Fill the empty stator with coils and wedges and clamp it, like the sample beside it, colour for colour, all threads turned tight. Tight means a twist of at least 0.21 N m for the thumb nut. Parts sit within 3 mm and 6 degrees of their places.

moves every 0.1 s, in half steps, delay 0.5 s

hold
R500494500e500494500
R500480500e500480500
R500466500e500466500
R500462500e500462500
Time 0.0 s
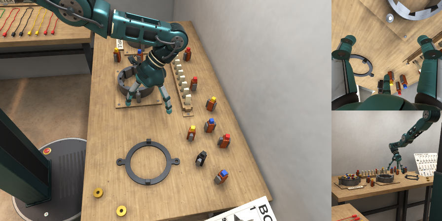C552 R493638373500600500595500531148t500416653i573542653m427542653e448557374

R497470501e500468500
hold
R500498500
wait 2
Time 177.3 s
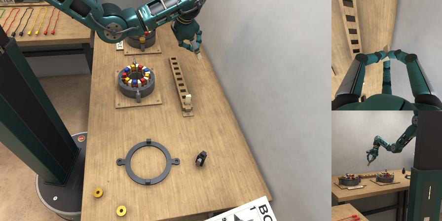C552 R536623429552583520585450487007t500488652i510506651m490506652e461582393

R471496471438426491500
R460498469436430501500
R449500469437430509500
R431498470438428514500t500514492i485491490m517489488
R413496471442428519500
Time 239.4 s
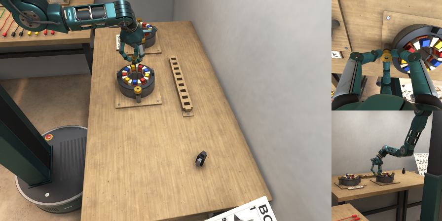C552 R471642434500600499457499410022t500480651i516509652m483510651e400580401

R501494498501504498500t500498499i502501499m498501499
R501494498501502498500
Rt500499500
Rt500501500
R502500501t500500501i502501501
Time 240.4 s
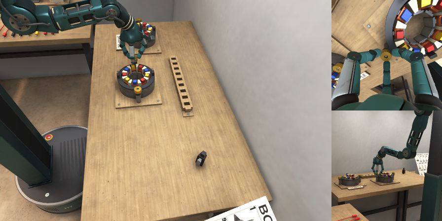C552 R471642434501600500415501447029t500477651i520511652m480511651e394582402

R503500499502386501500m499501501
R503500502502384501500i501501500
R502500501500384500500m499501500
R503498499500384500500
R500498500499384502500
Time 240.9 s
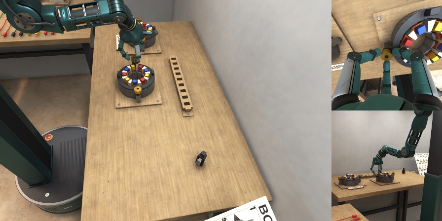C552 R471642434500600499456499410031t500476652i521512653m479512652e399580402

R500498500499384502500
R499500502501384503500
R502500501501386503500
R501500503500386500500
R499498502500386500500
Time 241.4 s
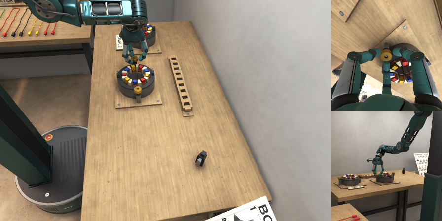C552 R472642434501600499564499423034t500475653i522513653m478513652e420569406

R497498501499384502500
R497498501499384502500
R499500502500384500500
R497502501500384500500
R498500499498384499500
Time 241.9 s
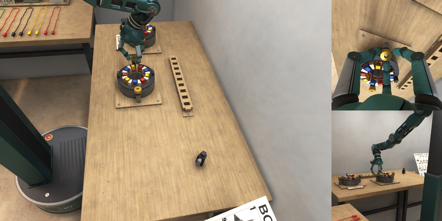C552 R472642434501600500598499517034t500475653i522513653m478513652e433555416

R498500499498386499500
R498500499500386500500
R498502499500384500500
R498502499498384499500
R498500499498386499500
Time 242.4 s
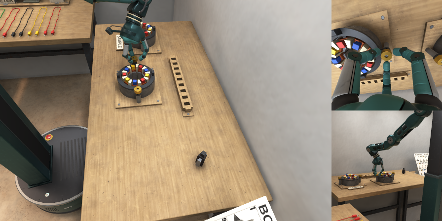C552 R472642434500600500543500590034t500475653i522513653m478513652e426560421

R498500499500386500500
R498500499500384500500
R498502499500384500500t500501500i499500500
R501502498500400500500t500506500i495497500m504498500
R501500498501422498500
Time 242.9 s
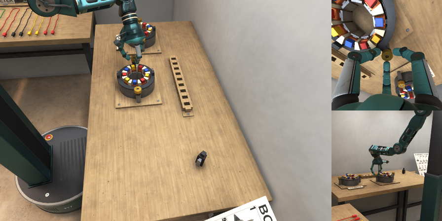C552 R472642434500600500435500576034t500475653i522513653m478513652e404576414

R501500498501452498500
R500500500500480500500t500503499i497498499m503499499
R500502500500510500500t500507496i491495495m508495496
R500502500500536500500t500510495i488493493m512493494
R498500499500568500500t500506497i491495496m508495496
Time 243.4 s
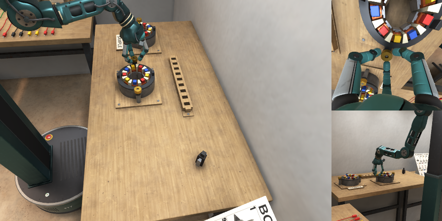C552 R472642434500600500400500494027t500479653i519511653m480511652e394581405

R497500501500596500500t500507497i490495495m509495496
R499500502500610500500t500510496i488493494m512493494
R499500502500614500500t500512495i485491492m515491492
R499500502500616500500t500514494i483490491m517490491
R502500501499616502500i482490490
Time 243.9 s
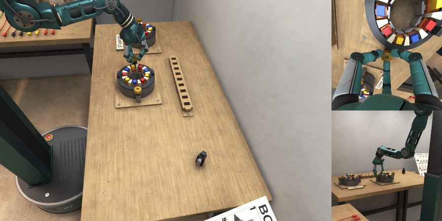C552 R472642434500600500401500510023t500481652i517510652m482510652e395581406

R502500501499616502500
R501498503499616502500t500512494i483491491m516491491
R502498501500616500500i484491491m515491492
R502500501500616500500
R502498501502616501500t500511495i485491492
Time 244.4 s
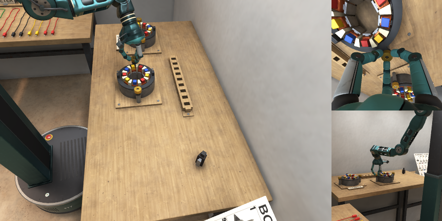C552 R471642434500600500457500590022t500482652i517510652m483510651e408574416

R502498501502616501500i484491492
R503498499502616501500
R503498499502618501500
R503500499502618501500
R503500499503616499500
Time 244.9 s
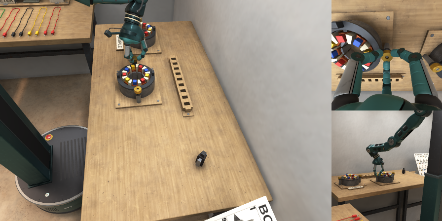C552 R471642434501600499556500583022t500481652i517510652m483510651e426560421

R503500499503616499500
R503500499501618498500
R504500498501618498500
R502500497504616498500
R501500498504616498500
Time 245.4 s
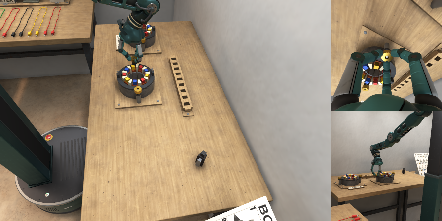C552 R471642434500600499600500493022t500481652i517510652m483510651e432557414

R501500498501616498500
R501500498501616498500
R499500497501618498500
R499500497501618498500
R499500497499616497500t500511495i486492492m513492493
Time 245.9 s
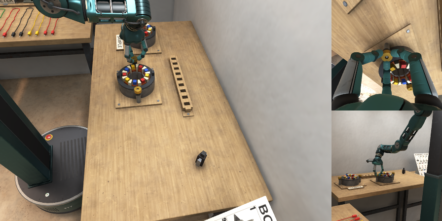C552 R471642434500600499543499410022t500481652i517510652m483510651e416572404

R499500497500602496500t500505498i493496497m507496497
R498498499500580496500t500499500i500500501m501500500
R500498500501548498500i501501500m499500500
R500498500501520498500t500499500i501501500m499501500
R501496498t500498500i501501499m498501500
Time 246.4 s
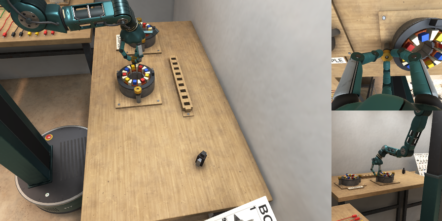C552 R472642434498600499444498417022t500481652i517510652m483510651e399580402

Ri502501499m498501499
Rt500498499
Rm499501500
Rt500498500i502501501
R500500500500486500500
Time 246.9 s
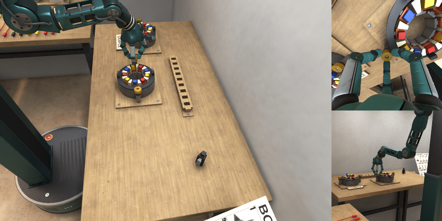C552 R472642434500600500416500445027t500478652i519511652m481511652e395582402

R500500500499464502500m499500501
R500500500499434502500
R500500500500406500500
R500500500502390501500
R503500499502384501500
R503500499500384500500
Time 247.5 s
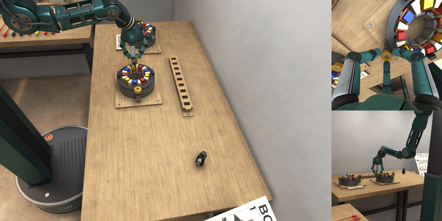C552 R471642434500600500420500440032t500476652i521512652m479512652e395581402

R502500501500386500500
R502500501502386501500
R502498501502384501500
R500498500499384502500
R500498500499386502500
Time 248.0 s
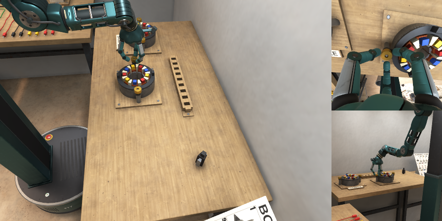C552 R471642434500600499498499400033t500475652i521512653m478513652e409576402

R500500500499386502500
R499500502500384500500
R499500502500384500500
R499498502501386503500
R499498502499386502500
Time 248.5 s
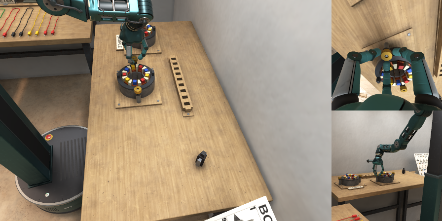C552 R471642434500600499585500448033t500475652i521512653m478513652e427563409

R499500502500386500500
R497502501500386500500
R498500499500384500500
R498500499500384500500
R498500499498386499500
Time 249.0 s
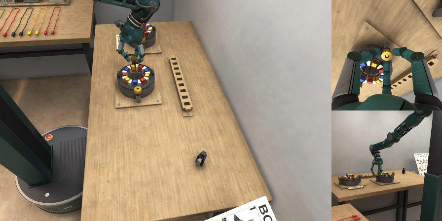C552 R472642434500600500592500538033t500475652i521512653m479512652e434553419

R498500499498386499500
R498500499500386500500
R498500499500384500500
R498500499500384500500
R498502499500386500500
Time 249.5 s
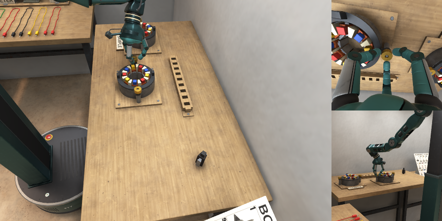C552 R472642434499600500503500600033t500475652i521512653m479512652e415569419

R498502499500386500500i499500500
R501502498501400498500t500504500i496497500m504498500
R501502498501422498500
R501502498501452498500t500504500m504498500
R500502500500480500500t500503499i495497498m505497498
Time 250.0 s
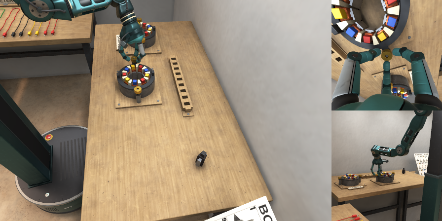C552 R471642434499600499415500552033t500475652i521512653m479512652e399579409

R500502500500510500500t500511495i485491492m515492492
R500502500500536500500t500517491i477487486m523487486
R498500499500568500500t500514493i482489489m519489489
R500500500499594502500t500510496i486492493m515492493
R500500500500610500500t500511495i485492492m516491491
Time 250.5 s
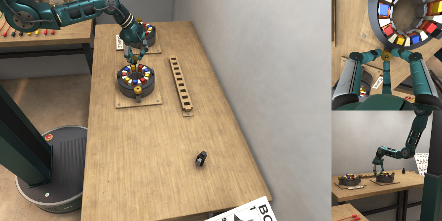C552 R472642434500600500401500486026t500479652i518511653m481511653e394582404

R500500500500616500500t500513494i483490490m519489490
R500500500500616500500t500515493i481489488m521488488
R502500501500616500500t500516492i480488487m521487487
R502500501498614499500i480489488
R502500501499616502500t500515493
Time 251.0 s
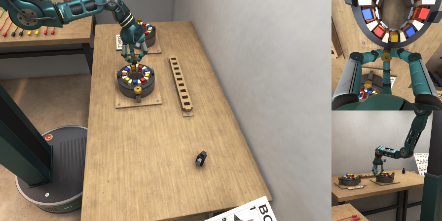C552 R471642434499600500408499539022t500480651i516509652m483510652e399579410

R503500499499616502500
R503500499500616500500
R501500498500616500500
R501500498502616501500
R501500498502616501500
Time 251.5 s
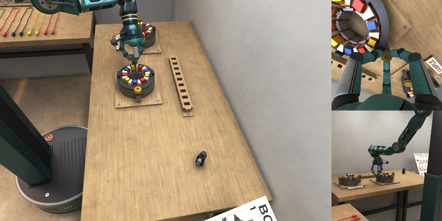C552 R471642434500600500488500599022t500481651i516509651m483510652e416568420

R501500498501616498500
R501500498501616498500
R501500498503616499500
R499500497503618499500
R499500497501618498500
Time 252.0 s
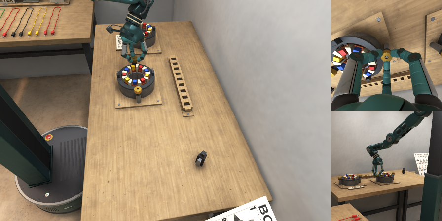C552 R471642434500600499573501568022t500481651i516509651m483510651e431555422

R499500497501616498500m520488488
R499500497502616497500
R499500497502618497500
R499500497502618497500
R499500497501616498500
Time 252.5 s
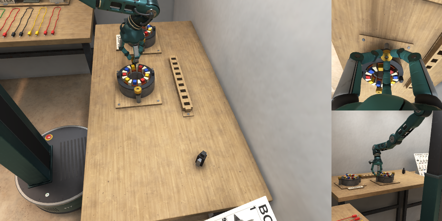C552 R472642434500600499592500461022t500481651i516509651m483510651e427563410

R498500499501616498500
R498500499502616497500
R497500498500614496500
R498500499500600496500t500508497i490494495m510493495
R498500499500580496500t500501500i500500501m500500501
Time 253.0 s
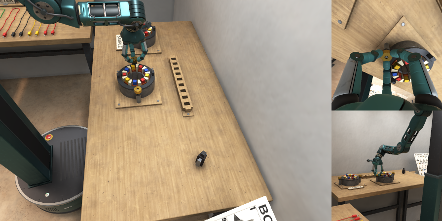C552 R472643434499600498523499403022t500481651i516509651m483510651e412574403

R500498500499552497500t500499500i501500500m499500500
R500496500501524498500t500499500i501501500m499501500
R500496500t500498499i501501499m499501499
hold
Ri501501499
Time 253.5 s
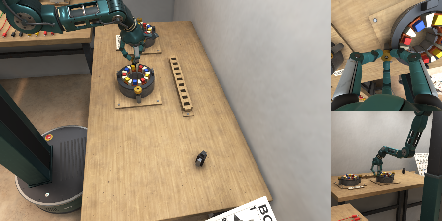C552 R472643434499600499431499428022t500480651i516509651m483510652e397581402

R500498500
Ri502501500m499501500
Rt500499501i502501501m498501501
R500500500500496500500t500498501i502501501
R502498501500478500500i502501501
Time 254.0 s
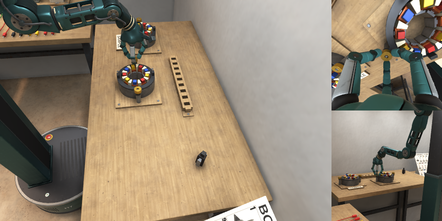C552 R471642434500600500416500446028t500477651i519511651m481511652e395582402

R503498499500452500500m499501500
R501498498500422500500
R500500500499398502500
R502498501500386500500
R503500499502384501500
R503500499502384501500
